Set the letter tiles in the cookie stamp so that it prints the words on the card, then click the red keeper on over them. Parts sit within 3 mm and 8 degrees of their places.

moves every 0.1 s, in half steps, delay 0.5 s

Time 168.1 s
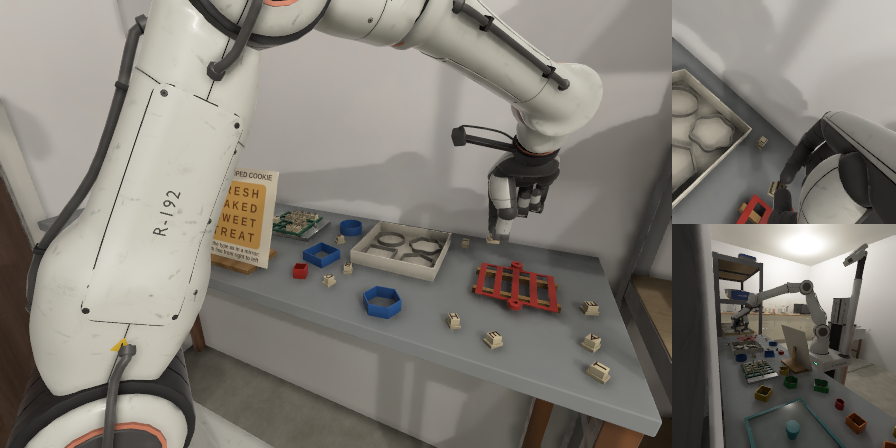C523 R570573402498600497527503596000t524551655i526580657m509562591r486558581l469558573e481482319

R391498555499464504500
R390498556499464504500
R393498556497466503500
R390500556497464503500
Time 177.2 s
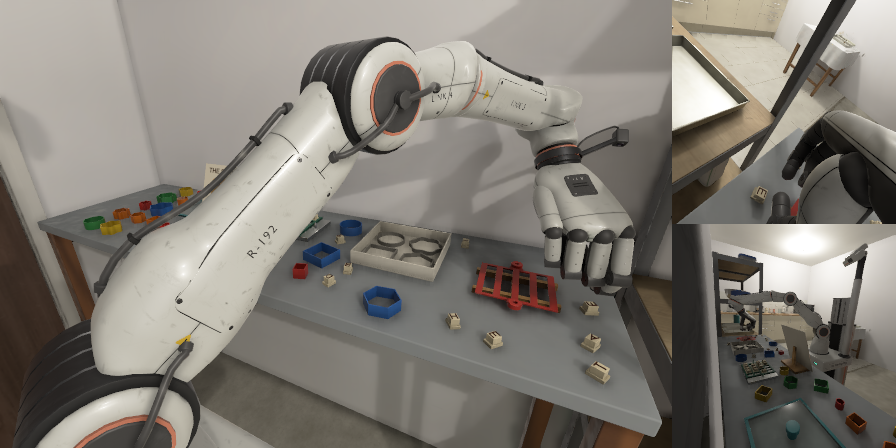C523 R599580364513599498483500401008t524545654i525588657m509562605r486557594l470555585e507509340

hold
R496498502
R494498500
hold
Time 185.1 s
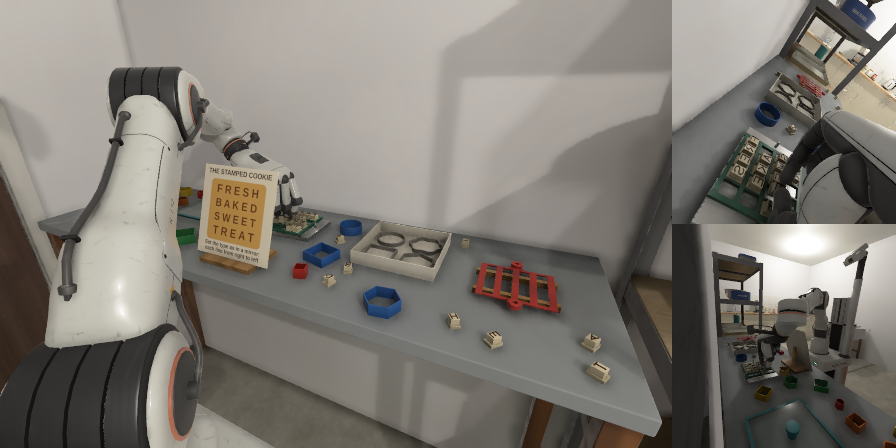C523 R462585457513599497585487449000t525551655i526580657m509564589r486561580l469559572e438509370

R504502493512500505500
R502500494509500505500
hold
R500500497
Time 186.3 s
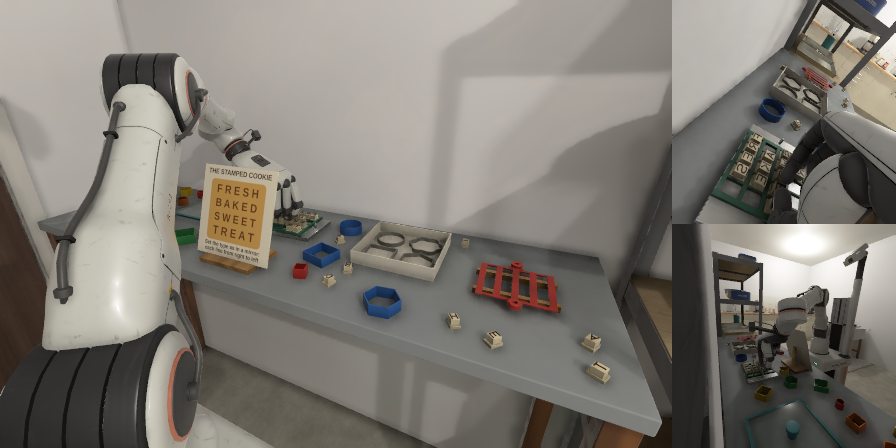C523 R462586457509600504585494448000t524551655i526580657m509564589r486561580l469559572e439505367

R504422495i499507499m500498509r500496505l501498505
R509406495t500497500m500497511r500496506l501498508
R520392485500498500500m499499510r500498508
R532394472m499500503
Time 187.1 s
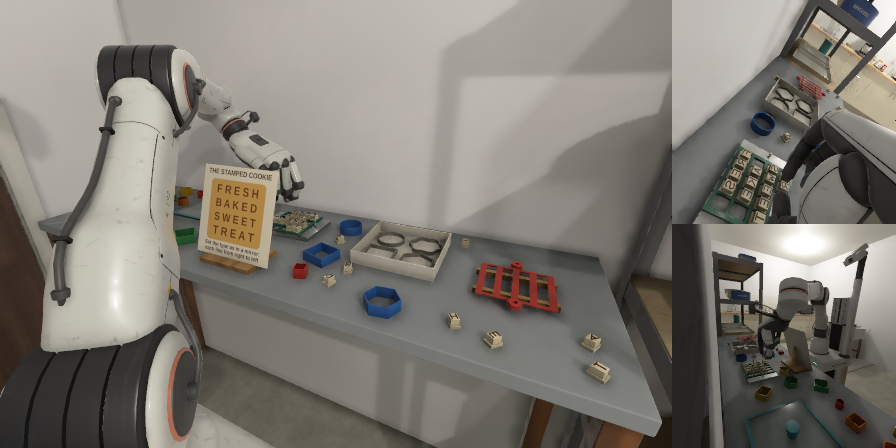C523 R463568456509600504585494448008t524545655i525588656m509561599r486557586l469557579e440501363

R573484404503492500500
R569496399503492500500l501499501
R564512399502490501500l500499501
R561526400502490501500l500499501
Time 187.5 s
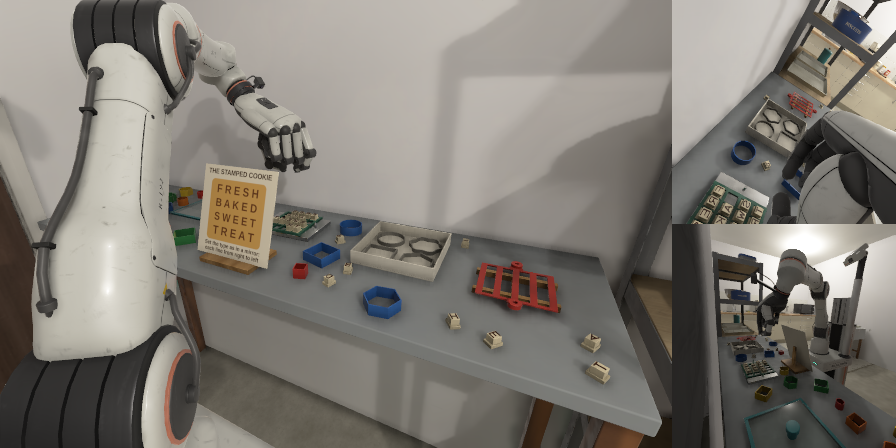C523 R474549446508599506588496452008t524546655i525588657m509561604r486557591l469557582e446488347

R554542402503492500500
R543558408503494500500
R533578423501494498500
R523590438501496498500
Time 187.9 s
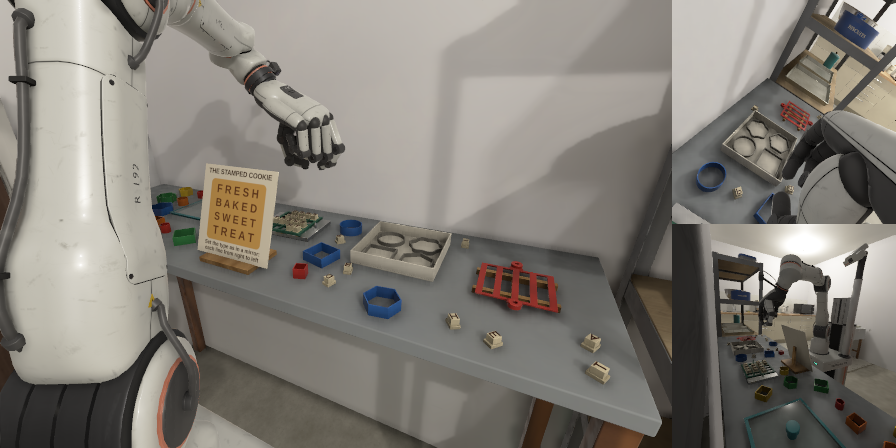C523 R489547426506599509591498459008t524546655i525588657m509562605r486557594l470556584e450477323

R515588458501498498500
R508580472498498499500
R504564485
R504546493
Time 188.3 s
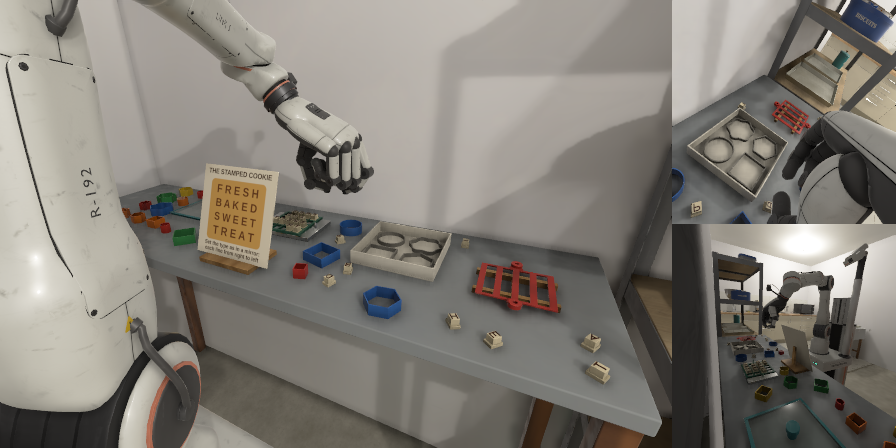C523 R500558406504599513594500465007t524546655i525588657m509562605r486557594l469555585e449474303

R501524496
hold
hold
hold
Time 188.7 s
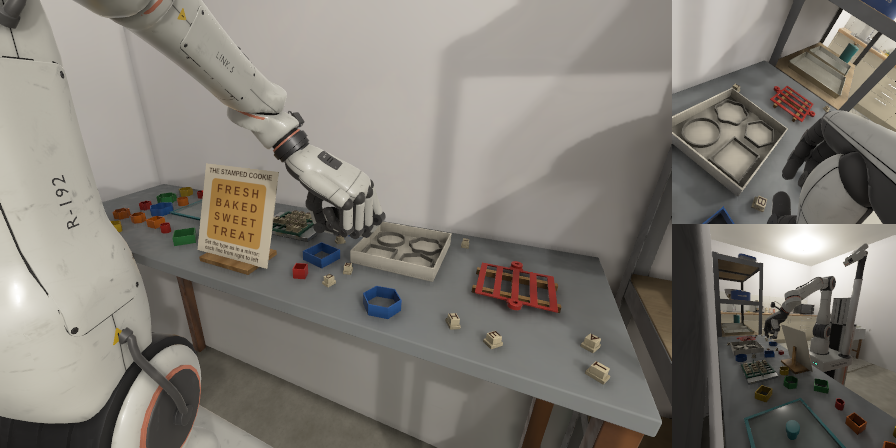C523 R502576398504599513595500467007t524546655i525588657m509562605r486557594l469555585e449474302

hold
hold
R500500500
hold
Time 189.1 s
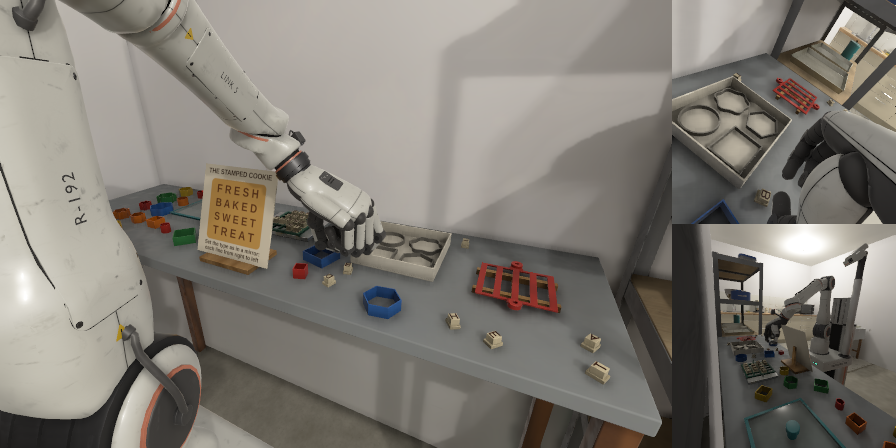C523 R502581397505599513594500467007t524546655i525588657m509562605r486557594l469555585e449474303

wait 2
R503514505502502501500
R505528512502504501500
R505532509500504500500
R502528504t500502500i500498500
R500524500t500502499i500498499
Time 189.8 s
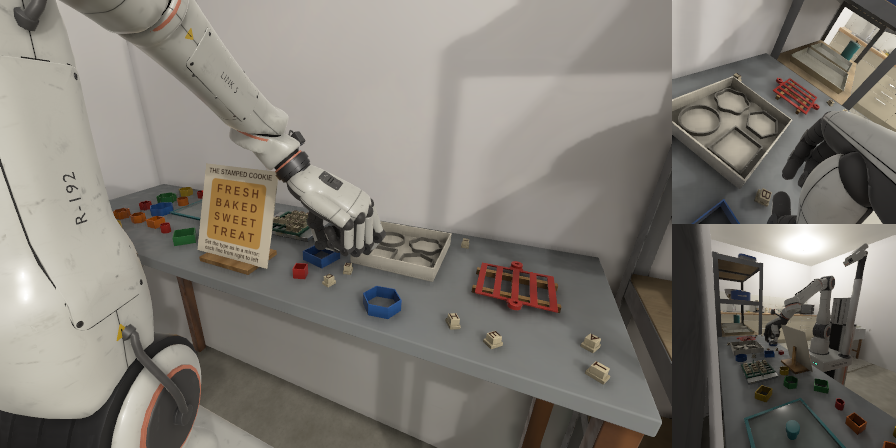C523 R502581397505599512594500467007t524546655i525588657m509562605r486557594l469555585e449474304

R500518497t500501500i500498500
R500510497t500504500i500495500
hold
Rt500504500i500495500
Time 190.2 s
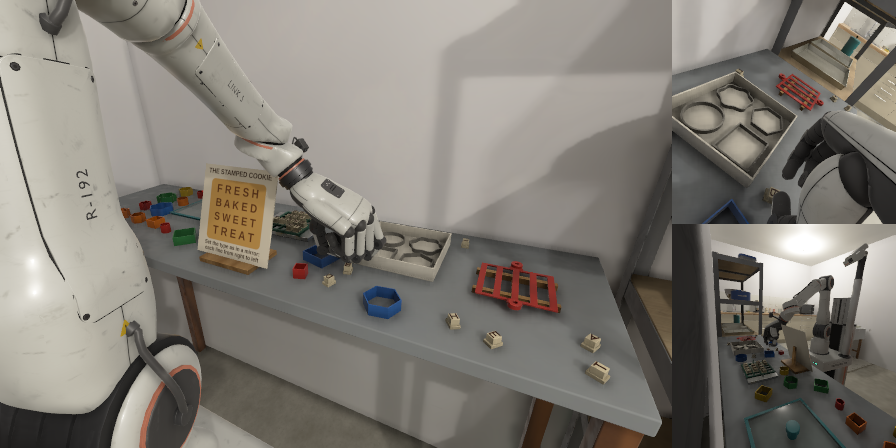C523 R503587399505599512594500465007t524546655i525588657m509562605r486557594l469555585e450475309

Rt500503500i500495500
Rt500503500i501495500
Rt500499499i500498499
R501496498t501502497i501496497m500500498r500501498l501500498
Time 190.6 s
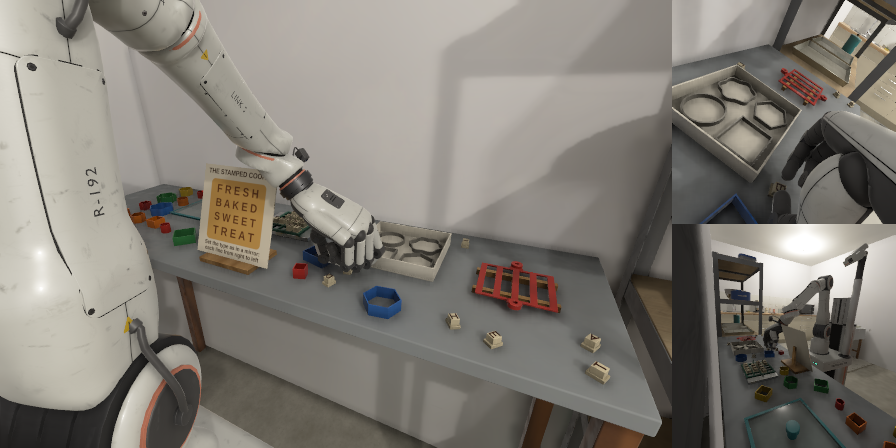C523 R503590399505599513594500465002t524549655i525584657m509562605r486557594l469555585e451475311

R501476498t501506496i501494496m500499495r500500496l501501496
R500448503t501508497r500500496
R497422519i501493497m500500495r500500496l501501496
R495412540502500501500m500500495r500500496l501501497
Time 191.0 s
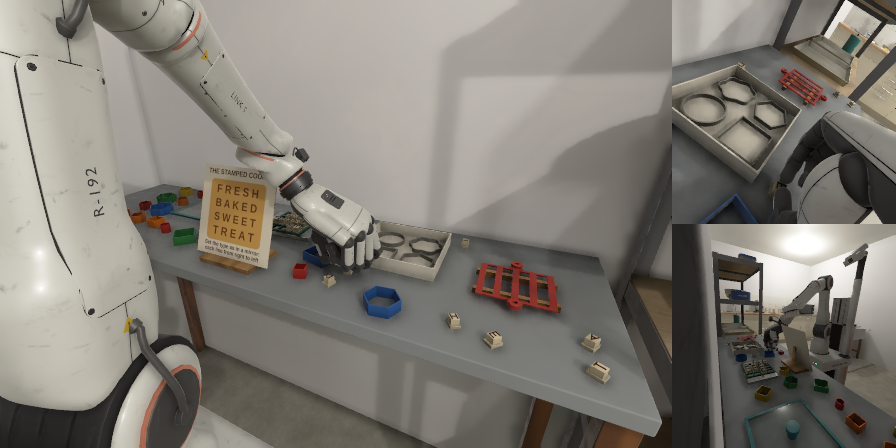C523 R503590399505599513594500465000t524551655i526581658m509562605r486557594l469555585e451475311

R486420572505500504500m500500496r500501496l501501497
R477440598505502507500m500500496r500501496l500501497
R469466612505504507500m500500496r500501496l500501497
R463480618509506508500m500500496r499501496l500501497
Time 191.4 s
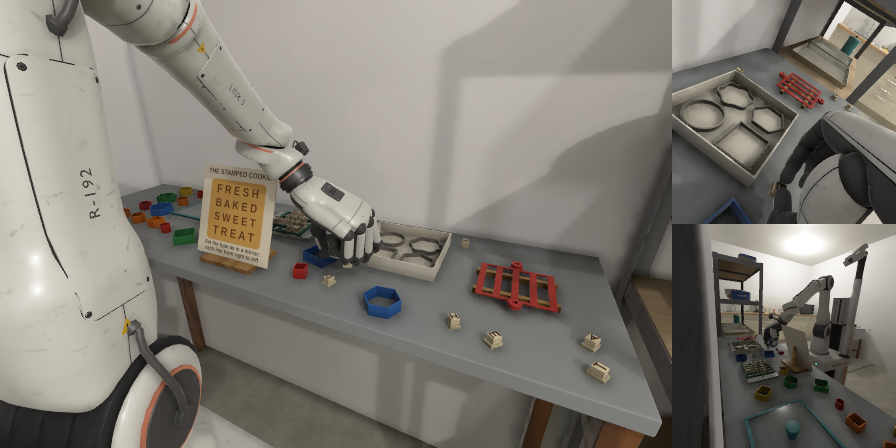C523 R503582400505599513594500465000t524551654i526580657m509561600r486557590l470556581e450474307

R456492617511508509500m500501497r499501497l500501497
R452500613511510509500
R446514608514512509500m500502498r500502498l500501498
R442528597514514509500
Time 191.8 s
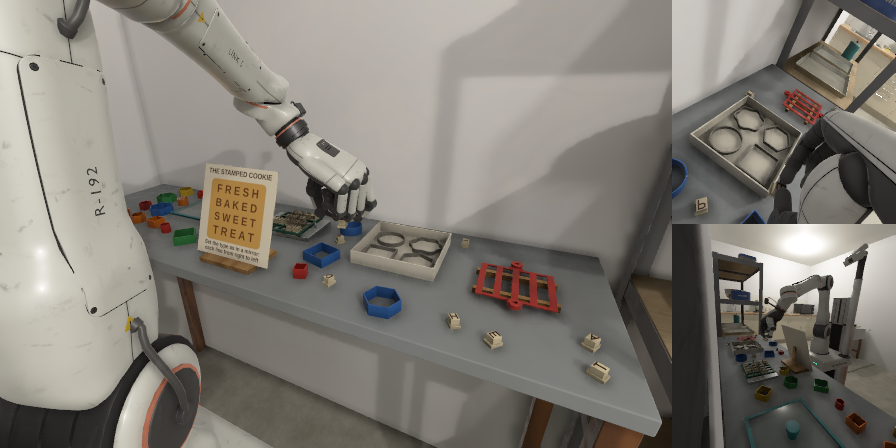C523 R499567417502599516593504464000t524551655i526580657m509561594r486558584l470558576e451476319

R449550567512514507500
R463564537510510506500
R479560516509506505500
R493544505
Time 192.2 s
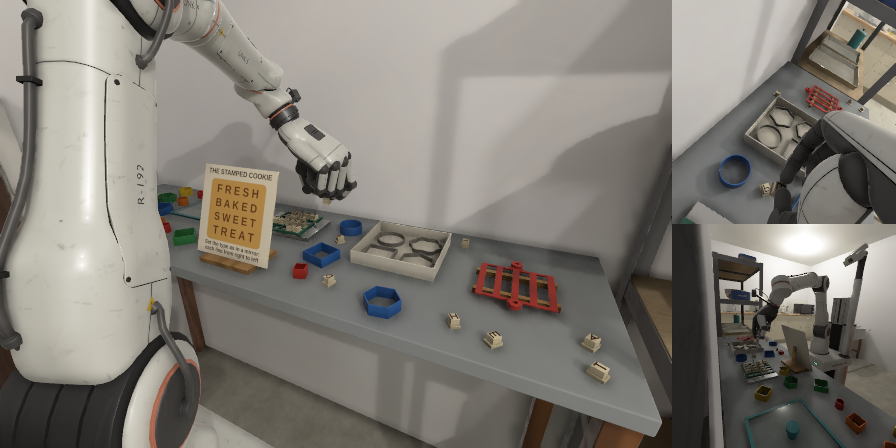C523 R490566442498598521590511458000t524551655i526580657m509562591r486559581l469559573e451483339

R498524499
hold
hold
hold
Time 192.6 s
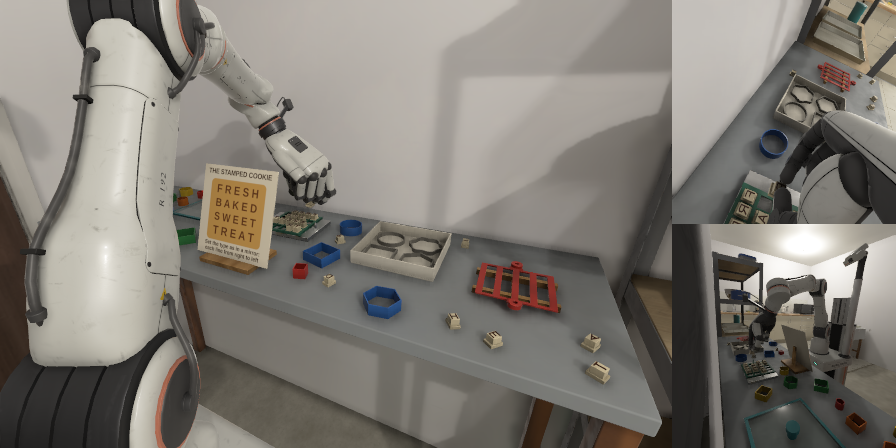C523 R480577456496596528585518450000t524551655i526580657m509564589r486560580l469560572e449489349

hold
hold
hold
hold
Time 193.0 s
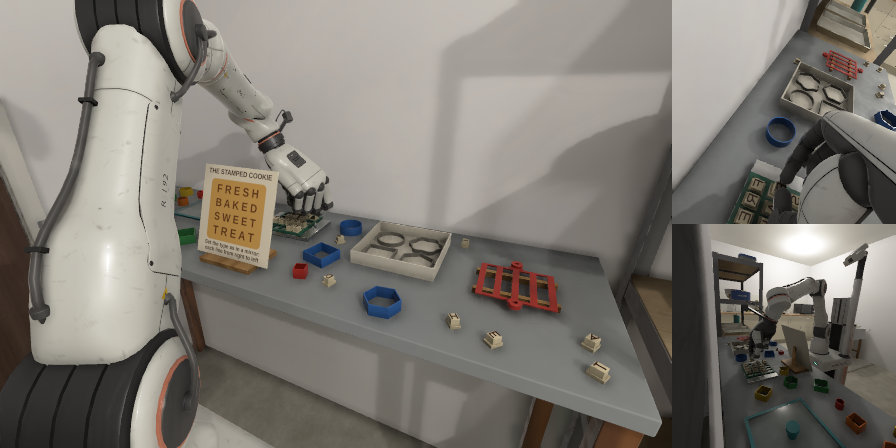C523 R479581456496595530585519450000t524551655i526580657m509564589r486560580l469560572e449489350

hold
R501504496501498498500
R501512496
R501514496501498498500
R501510498
R500506497
R501504496
R502502494
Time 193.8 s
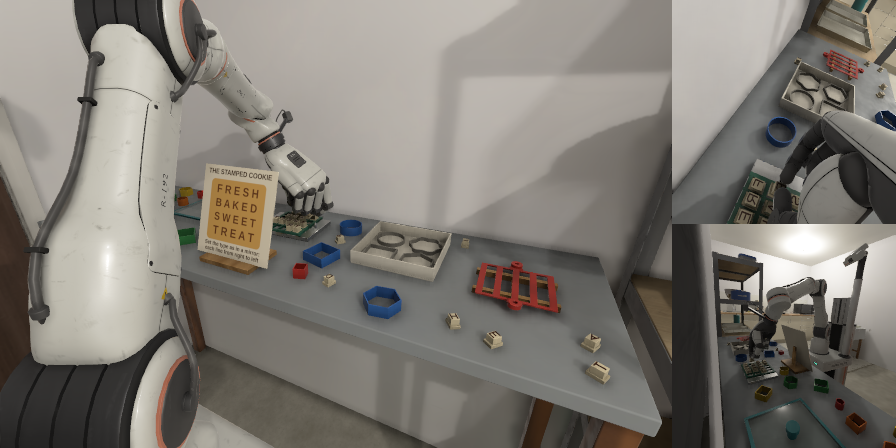C523 R479582456496595530585519451000t524551655i526580657m509564589r486560580l469560572e449489349

R502500491
R502500491
R501500496498500499500
R500500500488500495500
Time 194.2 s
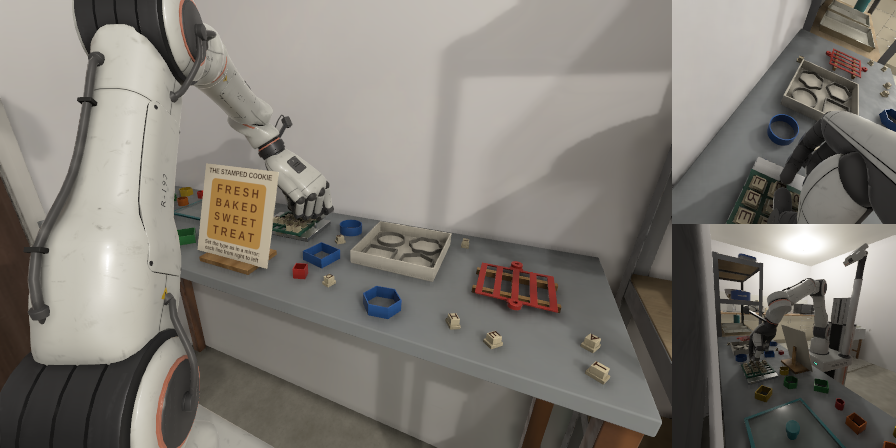C523 R479585456496595530586519452000t524551655i526580657m509564589r486560580l469560572e449489350

R499500504482500493500
hold
R498500499497500497500
R500496497
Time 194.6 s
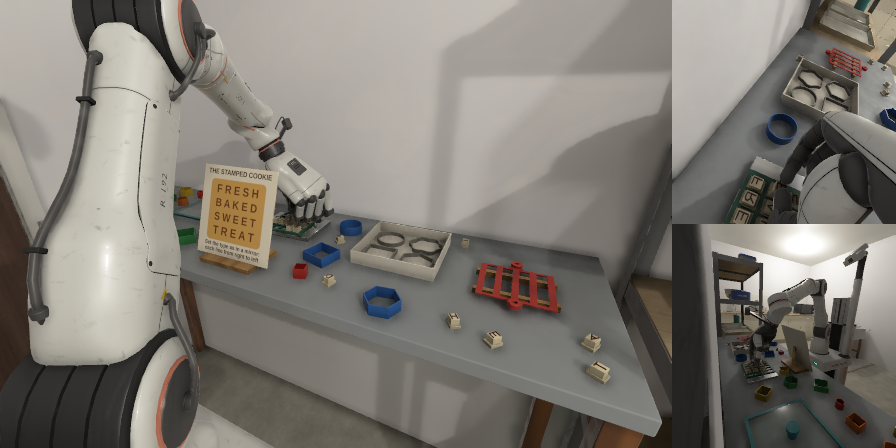C523 R480586455496595530586519452000t524551655i526580657m509564589r486560580l469560572e449489349

hold
Rt501506497i501495497
Rt500502499i500498499
R501498498500502500500t500499500i500501500
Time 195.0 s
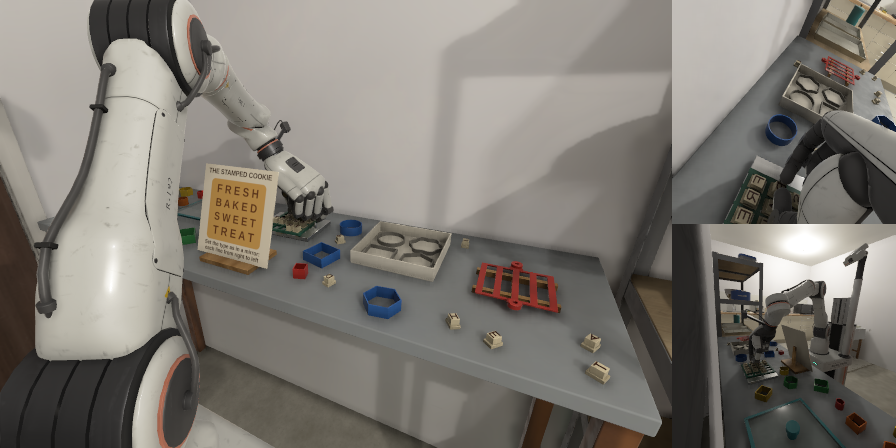C523 R480586456500598522586511450000t524551655i526580657m509564589r486560580l469560572e448493354

Rt500498500
R503494497500502500500t500499500
R504476495t500496500i499505500m500499506r500500504l501498504
R511456491t500496500i499507500m500498510r500498505l500498504
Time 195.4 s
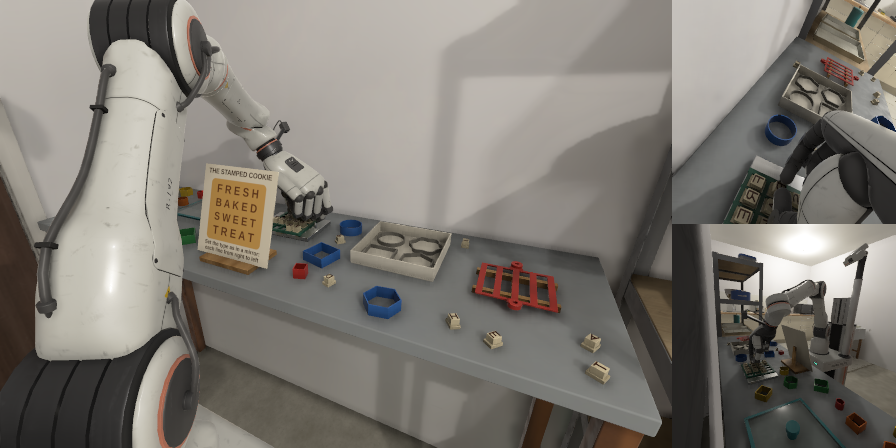C523 R479586456500598522586511450000t524551655i526580657m509564589r486560580l469560572e448493354

R537458468497508500500m500498510r500496506l501497508
R567472442494518500500m499500508r500498507l500499505
R583486420494524500500i500500499m499501506r500499506l500500504
R582490409494524500500m500500503r500501505l500500502
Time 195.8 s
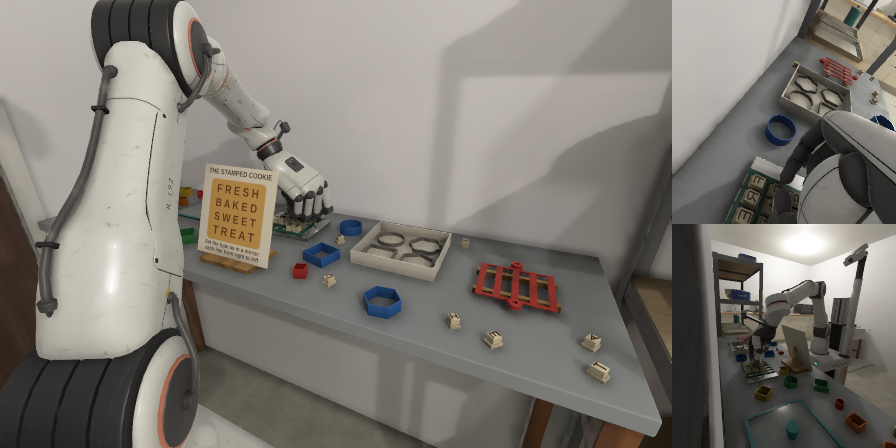C523 R480585456500598521585511449002t524549655i526581657m509563590r486560580l469560572e448493354

R577494402492522501500m500500502r500500503l500500502
R578496398492522501500r500500503l501500502
R575498398492522501500m500501501l501500502
R573498397493520499500
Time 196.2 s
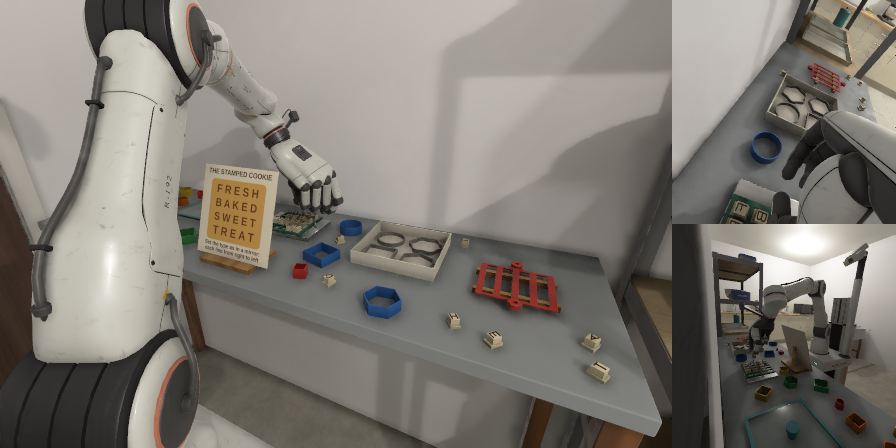C523 R490578447502598519581510442008t524545655i525588657m509561602r486557589l469557580e453488348

R573498394493520499500l500499501
R572498393493520502500m500500501l500499501
R570500395493520502500
R568500395492520501500
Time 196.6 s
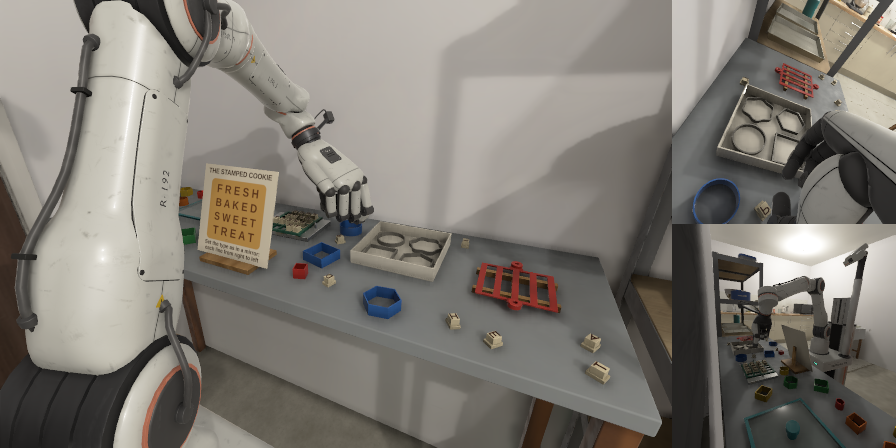C523 R507577426503599515570508429008t524545655i525588656m509561604r486557593l469557583e457483338

R565500395492520501500
R566500391493520502500
R566500391493520502500
R564500389493520502500
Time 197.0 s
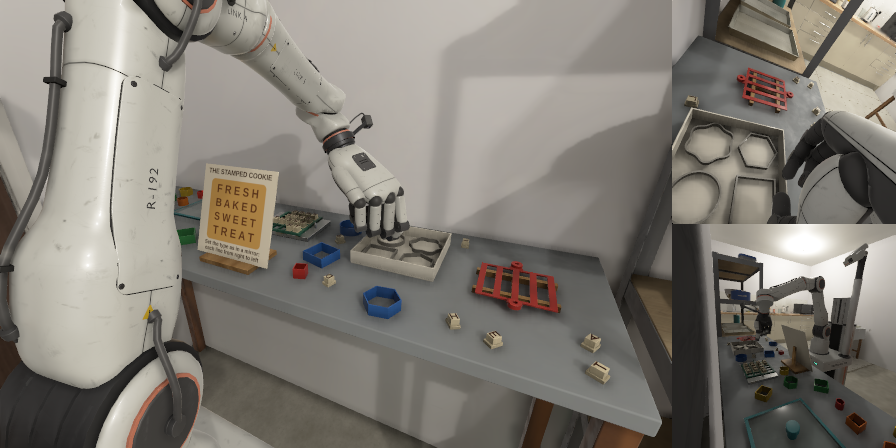C523 R522577404503599511559507420008t524545655i525588656m509562605r486557594l469556584e460479328

R557502391492522501500
R554504392492522501500
R544506404493520502500
R535508417494518500500
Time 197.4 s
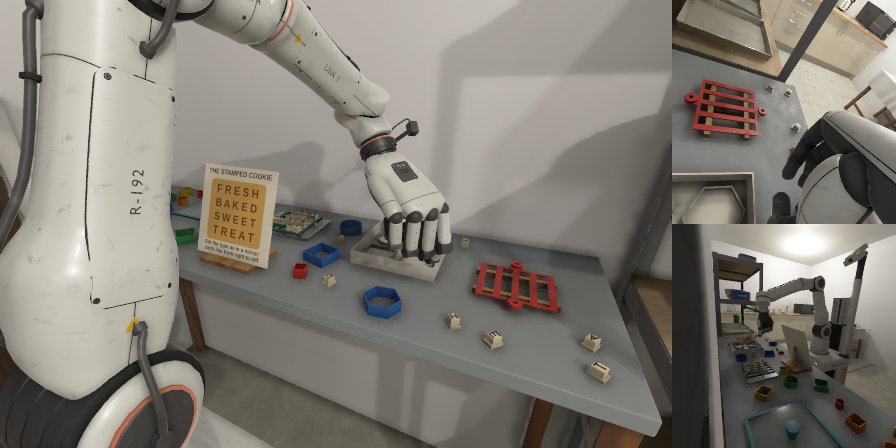C523 R536577381502600507547505412008t524545655i525588656m509562605r486557594l470556584e463478321

R523512441494512500500
R514514462496506502500
R505510481497504500500
R501502493
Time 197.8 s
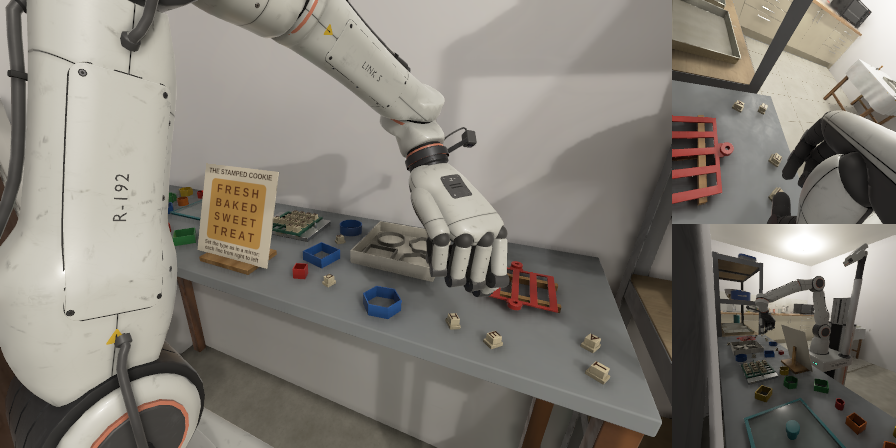C523 R549578357501600503532502405008t524545655i525588656m509562605r486557594l470556584e465477316

hold
hold
hold
hold
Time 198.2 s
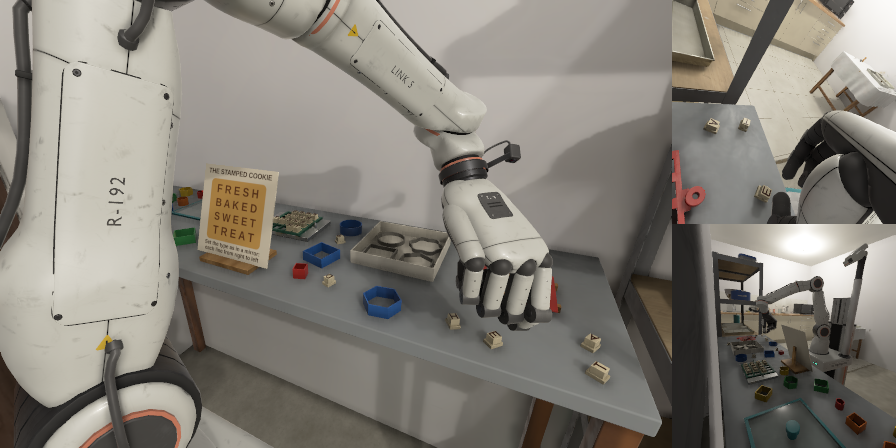C523 R553581346499600501525501403008t524545655i525588656m509562605r486557594l470556584e467477315

hold
R499500502
hold
hold
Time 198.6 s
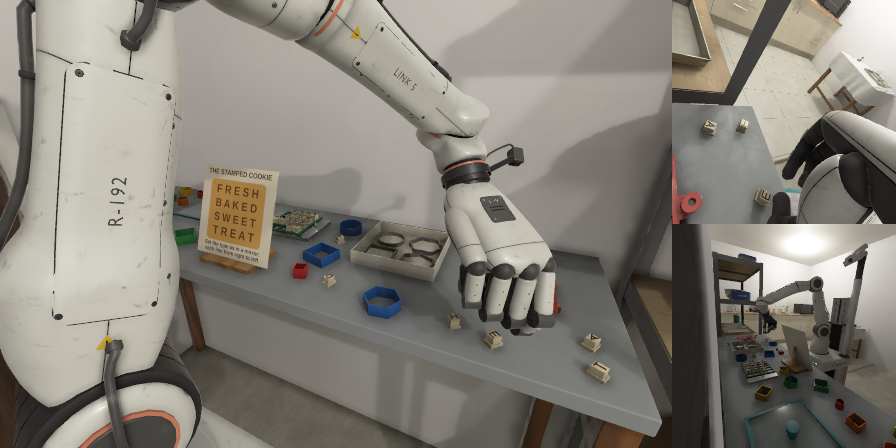C523 R553581346500600500524500403008t524545655i525588656m509562605r486557594l470556584e467477316

hold
R501514498500502500500
R504528498
R503534500500502500500
R502528501t500502500i500498500
R500522500t500502499i500498499m500500499r500500499
R498516499t500502500i500498500m499500500r499500500
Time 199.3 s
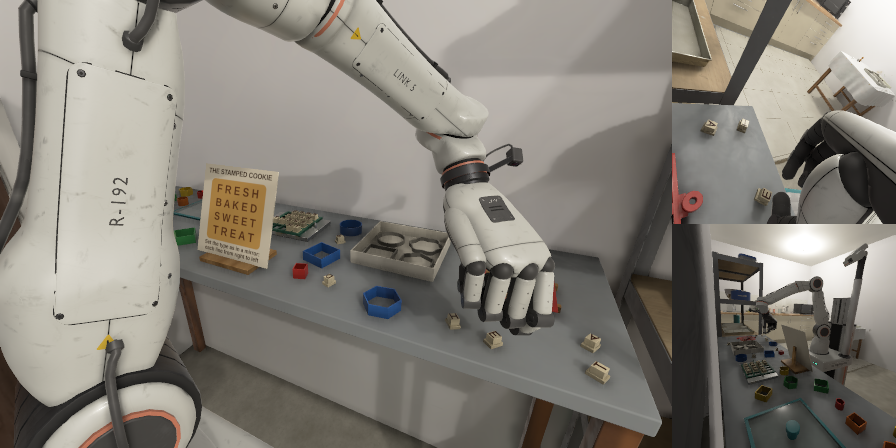C523 R553581346500600500524500403008t524545655i525588656m509562605r486557594l470556584e468478316

R498510499t500504500i500495500
Rm500500501
Rt500503500i500495500
Rt500503500i500495500
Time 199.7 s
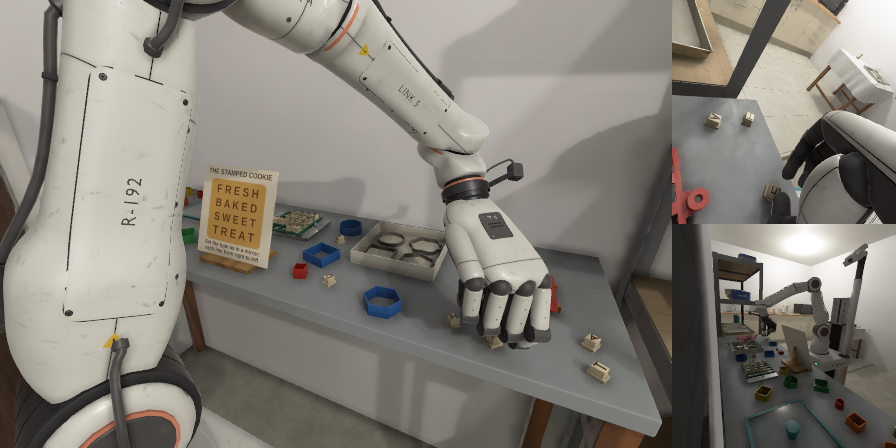C523 R554588346499600500523500403006t524546655i525587656m509562605r486557594l470556584e470479318

Rt500503500i500495500
Rt500499500i500498500
R498496499t501501498i501497498m500501499r500500499l501500499
R498478499t501505497i501495496m500500496r501500496l501501496
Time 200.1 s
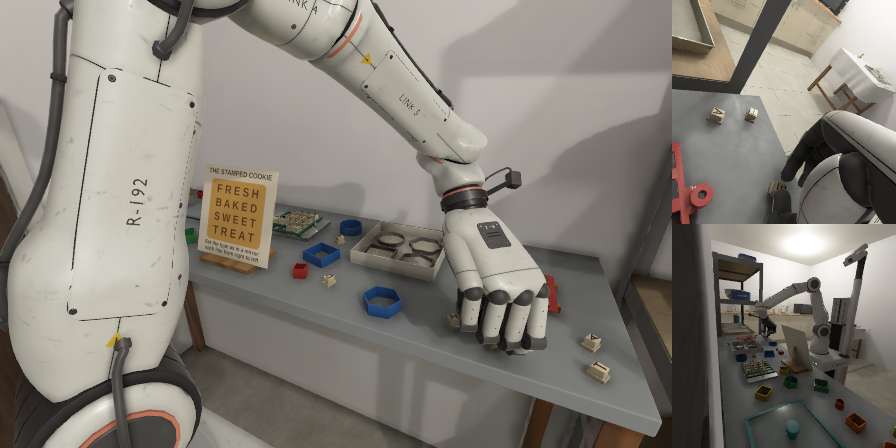C523 R554590346500600500523500403001t524550655i525583657m509561605r485557594l469556585e471479319

R497456503500496500500t501507497i501493496m500500495
R486446517501478498500m500500495r500500496l501501496
R469450534503456500500t501508497m500500495r500500496l501501497
R454460548504440501500m500500496r500500496l501501497
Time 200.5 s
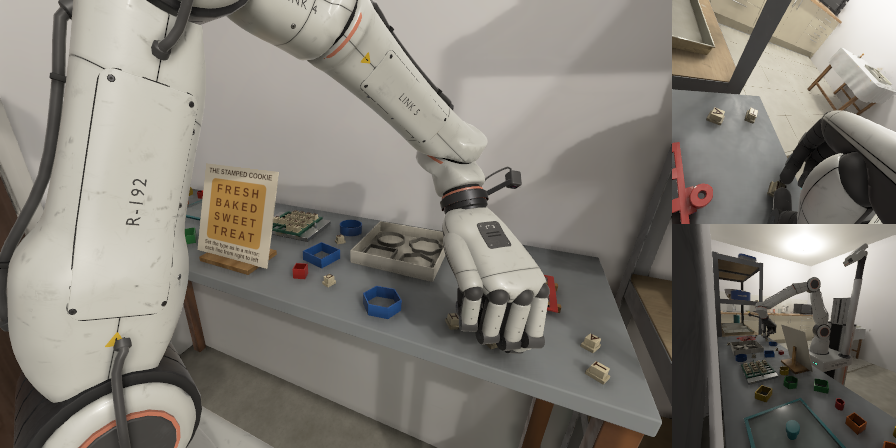C523 R554590346500600500523500403000t524551655i526580658m509561605r485557594l469556585e471479319

R449474554506434500500m500500496r500501496l500501497
R444480560506432500500t501508496m500500496r500501496l500501497
R442484566504432501500m500500496r500501496l500501497
R442486566506432502500m500500496r499501496l500501497
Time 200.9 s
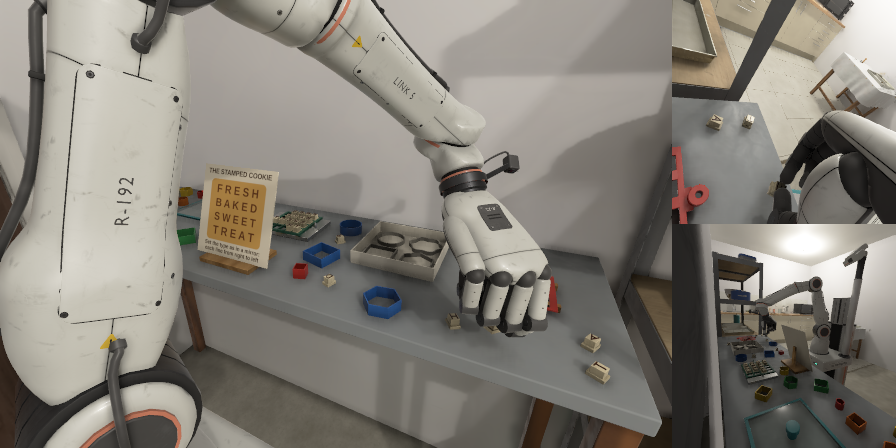C523 R552581349500600501534501406000t524550655i526580657m509562599r486557589l470557580e463476313

R442490566506432502500
R439490569506432505500m500502498r499502498l500501498
R441492570506434505500
R441494570506434505500
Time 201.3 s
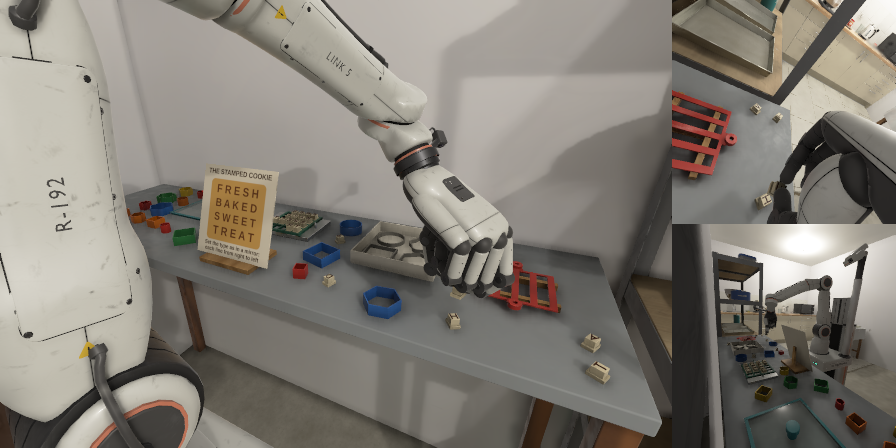C523 R540575361499600503575503434000t525551655i526580657m509562594r486558584l470558575e450474302

R439494569506436505500m500501499r500502499
R438496571505434507500
R440496572503434505500
R444496570503438505500
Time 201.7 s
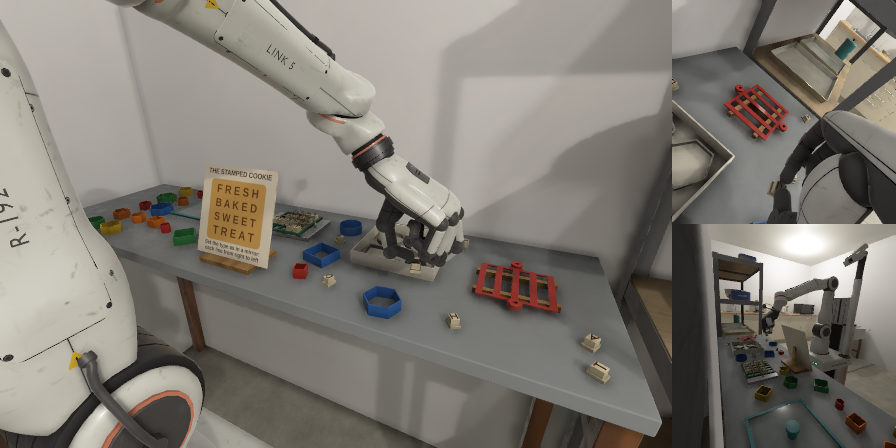C523 R528573376495600503598505479000t525551655i526580657m509563590r486559580l469560573e444475293

R444498570505438507500
R442500569505438507500
R443498567503438505500
R446500564502440507500
